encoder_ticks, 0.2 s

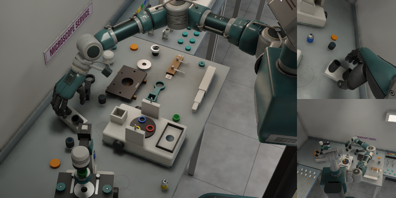R joints 85 33 -96 68 105 -46 -25, 678 -83 80, -1 0 -100, 61 79 -1, 66, tips 15 6 125, 21 87 126, 4 88 125, -12 88 122, -28 90 109. Torso joints 639. Base. Camera 385 862 1186, 3 -68 -73, -99 -9 5
3018,2427,951,2819,3240,1527,1766,66,15,6,125,21,87,126,4,88,125,-12,88,122,-28,90,109,639,0,0,2048

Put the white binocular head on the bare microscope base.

2984,2416,958,2791,3237,1545,1741,66,15,6,125,21,87,126,4,87,125,-12,88,122,-28,91,109,639,0,0,2048
